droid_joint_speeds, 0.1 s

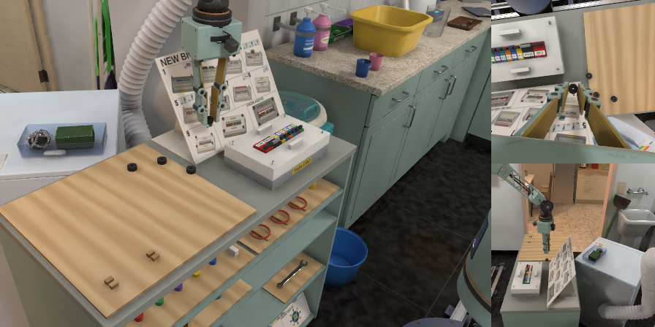R joints -23 40 94 0 45 -143, 798 318 993, 2 1 -100, 26 97 1, 23. Torso joints 126. Base. Camera 84 1038 1511, 52 -65 -55, -75 -65 6

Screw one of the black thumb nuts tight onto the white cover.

[0.07, -0.06, 0.47, 0.00, -0.40, -1.06, 0.93, 0.000, 0.000, 0.000, 0.00]
